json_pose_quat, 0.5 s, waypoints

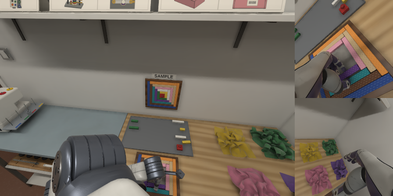R 595 34 522, 0 0 -100, 100 0 0, 96, tips 15 -12 123, 21 106 124, 4 106 125, -13 107 122, -28 104 102. L 264 271 34, -22 -27 -94, -59 -72 35, 13, tips 15 -27 124, 15 -67 125, 7 -43 74, -10 -40 66, -22 -39 60. Base. Camera 95 75 739, 42 70 -58, 86 -52 0
{"right": {"position": [0.595, 0.034, 0.522], "rotation": [0.000, 0.707, 0.707, 0.000], "gripper": 0.096, "thumb": [0.015, -0.012, 0.123], "index": [0.021, 0.106, 0.124], "middle": [0.004, 0.106, 0.125], "ring": [-0.013, 0.107, 0.122], "little": [-0.028, 0.104, 0.102]}, "left": {"position": [0.264, 0.271, 0.034], "rotation": [0.169, 0.927, -0.330, -0.060], "gripper": 0.013, "thumb": [0.015, -0.027, 0.124], "index": [0.015, -0.067, 0.125], "middle": [0.007, -0.043, 0.074], "ring": [-0.010, -0.040, 0.066], "little": [-0.022, -0.039, 0.060]}, "base": [0.000, 0.000, 0.000]}

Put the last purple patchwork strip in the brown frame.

{"right": {"position": [0.595, 0.035, 0.522]}, "left": {"position": [0.264, 0.270, 0.033], "thumb": [0.015, -0.028, 0.124], "little": [-0.021, -0.039, 0.060]}}
